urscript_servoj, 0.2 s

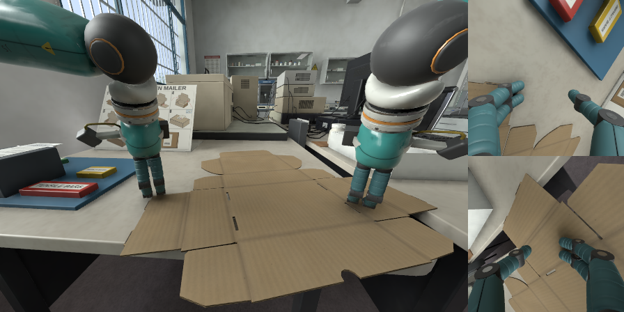R joints 129 64 -116 128 -120 72 129, 488 -207 30, 40 -23 -89, -77 43 -47, 43, tips 0 -32 146, 12 28 146, -12 28 146. L joints 95 70 -75 130 -124 93 119, 477 229 35, 37 25 -89, 73 51 45, 69, tips 0 44 146, 12 -42 147, -12 -43 146. Torso joints 367. Base. Head 7 18. Camera 185 11 183, 94 11 -31, 12 -99 0
servoj([2.2430, 1.1141, -2.0221, 2.2372, -2.0882, 1.2527, 2.2482]) # right
rq_move(169) # right
set_thumb([0.000, -0.032, 0.146]) # right
set_index([0.012, 0.028, 0.146]) # right
set_middle([-0.012, 0.028, 0.146]) # right
servoj([1.6563, 1.2231, -1.3097, 2.2739, -2.1598, 1.6309, 2.0729]) # left
rq_move(115) # left
set_thumb([0.000, 0.044, 0.146]) # left
set_index([0.012, -0.042, 0.147]) # left
set_middle([-0.012, -0.043, 0.146]) # left
set_torso([0.367])
set_base([0.000, 0.000, 0.0000])
set_head([0.1190, 0.3195])

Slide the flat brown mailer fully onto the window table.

servoj([2.2404, 1.1097, -2.0226, 2.2290, -2.0825, 1.2497, 2.2423]) # right
rq_move(157) # right
set_index([0.012, 0.033, 0.147]) # right
set_middle([-0.012, 0.034, 0.147]) # right
servoj([1.6524, 1.2182, -1.3165, 2.2716, -2.1647, 1.6345, 2.0734]) # left
rq_move(103) # left
set_index([0.012, -0.049, 0.147]) # left
set_middle([-0.012, -0.048, 0.147]) # left
set_head([0.1184, 0.3181])
